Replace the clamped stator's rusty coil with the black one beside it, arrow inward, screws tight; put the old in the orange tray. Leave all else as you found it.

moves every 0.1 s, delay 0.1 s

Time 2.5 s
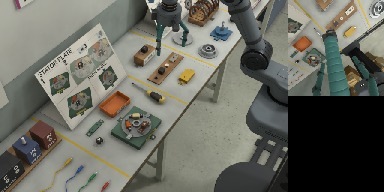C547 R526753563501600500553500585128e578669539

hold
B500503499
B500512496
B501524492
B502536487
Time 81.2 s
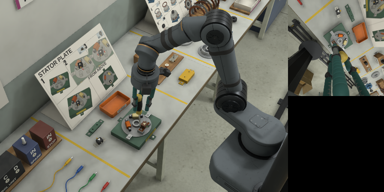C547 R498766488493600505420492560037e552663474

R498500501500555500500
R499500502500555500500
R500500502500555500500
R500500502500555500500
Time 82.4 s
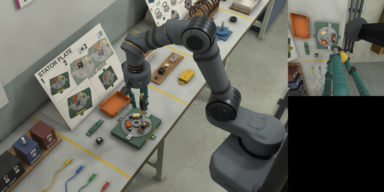C547 R498766490508600499600492502037e540665471

R502500500500555500500
R502499500500554500500
R502499499500554500500
R502500499500555500500
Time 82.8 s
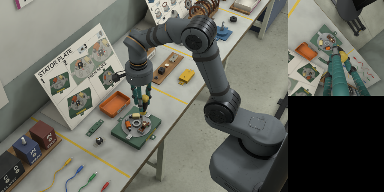C547 R499766490505600493569492428037e542665471

R502501498500551500500
R501503499500532499500
R500506500500507499500
R499506501500478500500
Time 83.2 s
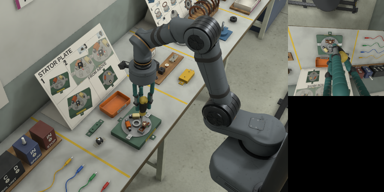C547 R500767489502600492517491402037e542665469

R499503502500456500500
R498502502501446500500
R497502502501444500500
R497502501501443500500
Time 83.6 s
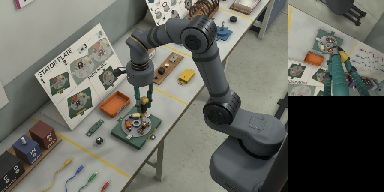C547 R499768490506600494572491431037e540666471

R497502501500443501500
R498502500500444501500
R498502499500444501500
R498502498500443501500
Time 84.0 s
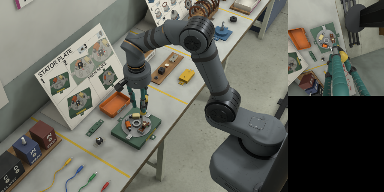C547 R498768490509600500599491507037e540666471

R498502498500443501500
R498502498500443500500
R499502498500443500500
R500502498500444500500
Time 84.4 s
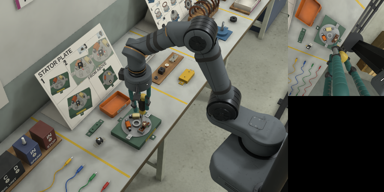C547 R498768489506600507561491579037e543665470

R500502498499444500500
R501501498499443500500
R501501498500443500500
R502501498500444500500
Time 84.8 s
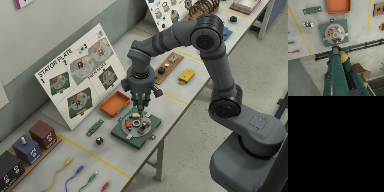C547 R498768488498600508482492598038e549663471

R502501499500444500500
R502501499500444500500
R503501500500444499500
R503501501500445499500
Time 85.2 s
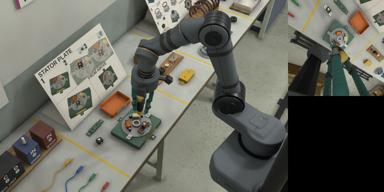C547 R499768488492600504415491552037e554663475

R503501501500445499500
R503501502501444499500
R502501502501448500500
R501501501501468500500
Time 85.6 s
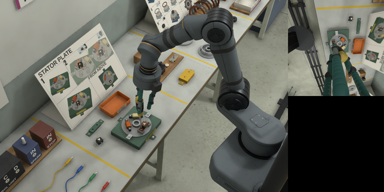C547 R500768488492600497404491473038e555664480

R501501500501489499500
R500501500500498499500
hold
hold
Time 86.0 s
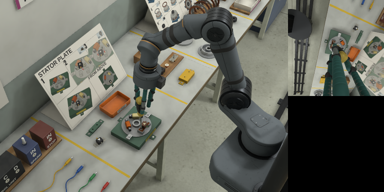C547 R500768488492600496411491455037e555664480

hold
hold
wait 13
R499497499
R497494498500504500500
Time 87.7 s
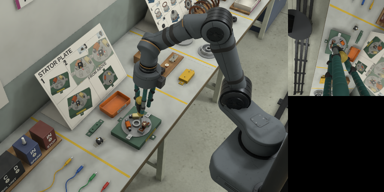C547 R500768489492600496411491455037e555664480

R496494498500523500500
R497497499500543500500
R498499499500553500500
R498500499500555499500
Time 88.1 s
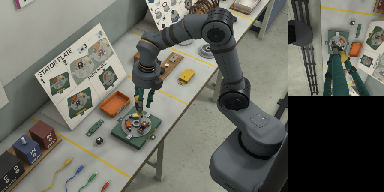C547 R499766488492600499400492497037e555663477

R498500500499555500500
R497500500499555500500
R498500501500555500500
R498500501500555500500
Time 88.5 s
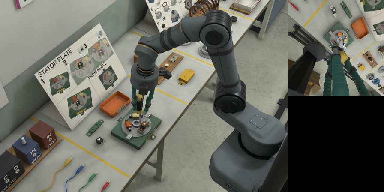C547 R498766488494600505430492571037e551663473

R499500501500555500500
R499500502500555500500
R500500502500555500500
R500500502500555500500
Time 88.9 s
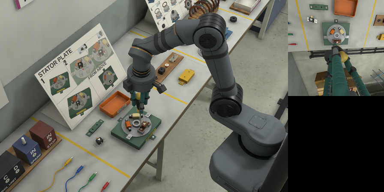C547 R497766489500600508505492600037e546664470

R500500502500555500500
R500500503500555500500
R501500502500554500500
R502500502500554500500
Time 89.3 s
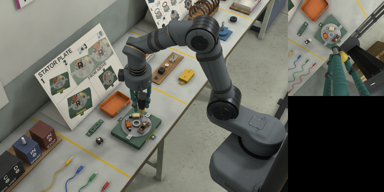C547 R497766490507600505577492564037e542665470

R502500501500555500500
R502500501500555501500
R502500500500555500500
R503499500500555500500
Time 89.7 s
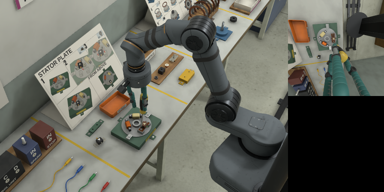C547 R498766490508600499599492487037e540665471

R502499500500555500500
R502500500500554500500e505498501
R502500499500554500500
R502500499499551500500
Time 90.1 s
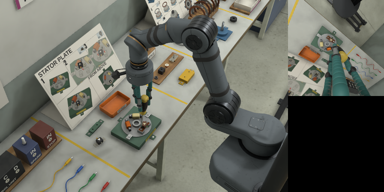C547 R499766490505600493558492419037e542665471

R501503498500532500500
R500507499500508500500
R499506501500478499500
R498502502500455500500
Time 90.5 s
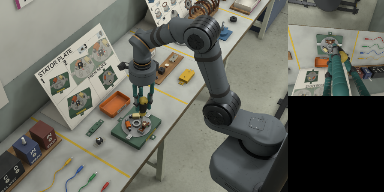C547 R499767489502600492528491405038e541665471

R498502502501446500500
R498502502501444501500
R497502501501444501500
R497502501500444501500
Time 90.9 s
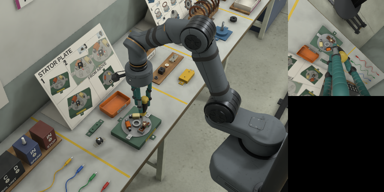C547 R499767490508600496588491453037e540666472

R497502500500444501500
R497502499501443501500
R497502498501443501500
R498502498500444501500
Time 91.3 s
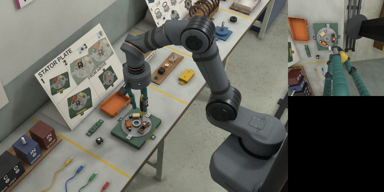C547 R498767490508600503594491534037e540665471

R498502498500444501500
R499502498500443500500
R499502498500443500500
R500501498499444500500
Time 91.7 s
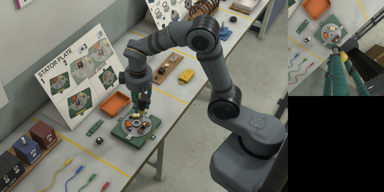C547 R498767489503600508538491592037e545664470

R501501498499444500500
R502501498500444500500
R502501498500444500500
R502501499500444500500
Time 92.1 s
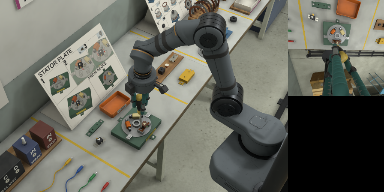C547 R498767488496600508457491590037e551663472

R502501500500445499500
R502501500500445499500
R503501501500444499500
R503501501500444500500
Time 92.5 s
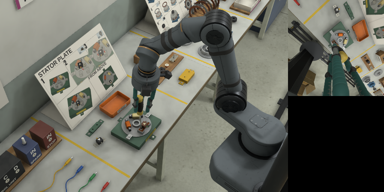C547 R499767488492600502404492528037e555663477

R503501502500445500500
R502501502501449499500
R501501501501467499500
hold
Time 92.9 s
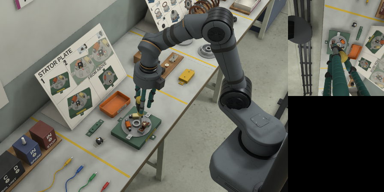C547 R500767489492600495412491454037e555664480

hold
hold
hold
hold
hold
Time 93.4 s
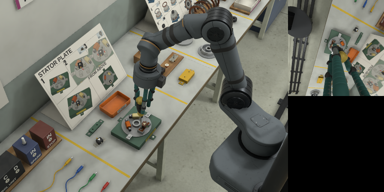C547 R500767488492600496414491450037e555664480

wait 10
R499497499
R497494498500504499500
R496494498500523500500
R497498499500543500500
R498500499499553500500
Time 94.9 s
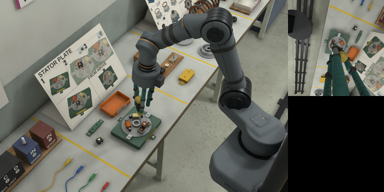C547 R499766488492600497405492471037e555664478

R498499499499555500500
R498499500500555500500
R498500500500555500500
R498500500500555500500
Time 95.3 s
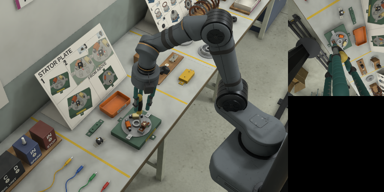C547 R498766488493600504414492550037e553663474

R498500501499555500500
R498500502499555500500
R499500502500555500500
R500500502500555500500
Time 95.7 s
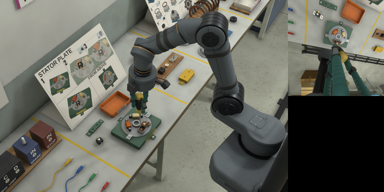C547 R497766488498600507479493597037e548663471

R500500502500555500500
R500500502500555500500
R500500502500555500500
R501500502500554500500
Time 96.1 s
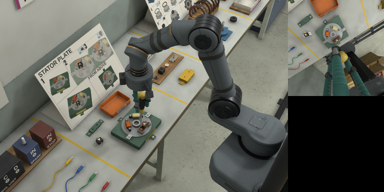C547 R497766489505600506557492582037e543664470

R502500502500554500500
R502500502500555500500
R502500501500555500500
R502500500500555500500
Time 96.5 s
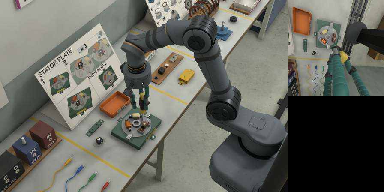C547 R498766490508600501599492514037e541665471

R502500500500555500500
R502500500500554500500
R503499500500554500500
R502499499500555500500
